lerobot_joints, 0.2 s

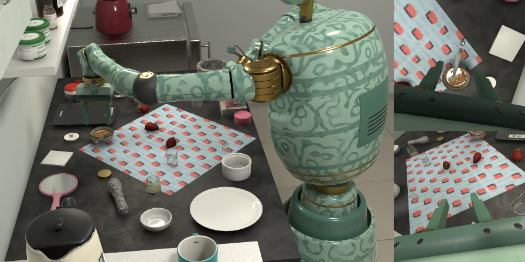R joints 100 39 -106 129 50 -31 -132, 432 32 106, 22 80 -56, 97 -26 0, 44. L joints 98 43 -80 56 120 -123 2, 627 420 104, -9 12 -99, 80 59 0, 62. Torso joints 205. Base. Camera -746 1470 1016, 58 -65 -49, -76 -65 -3
{"right_j1.pos": 99.5, "right_j2.pos": 38.8, "right_j3.pos": -105.9, "right_j4.pos": 128.8, "right_j5.pos": 49.9, "right_j6.pos": -31.2, "right_j7.pos": -132.3, "right_grip.pos": 40, "left_j1.pos": 98.5, "left_j2.pos": 42.8, "left_j3.pos": -79.6, "left_j4.pos": 56.4, "left_j5.pos": 120.0, "left_j6.pos": -123.0, "left_j7.pos": 1.6, "left_grip.pos": 56, "t1.pos": 204.8, "forward.pos": 0.0, "left.pos": 0.0, "turn_left.pos": 0.0}

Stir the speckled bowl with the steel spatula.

{"right_j1.pos": 99.5, "right_j2.pos": 38.8, "right_j3.pos": -105.8, "right_j4.pos": 128.8, "right_j5.pos": 49.9, "right_j6.pos": -31.3, "right_j7.pos": -132.3, "right_grip.pos": 40, "left_j1.pos": 96.1, "left_j2.pos": 43.7, "left_j3.pos": -78.9, "left_j4.pos": 57.7, "left_j5.pos": 117.7, "left_j6.pos": -120.0, "left_j7.pos": -0.2, "left_grip.pos": 33, "t1.pos": 204.8, "forward.pos": 0.0, "left.pos": 0.2, "turn_left.pos": 0.0}
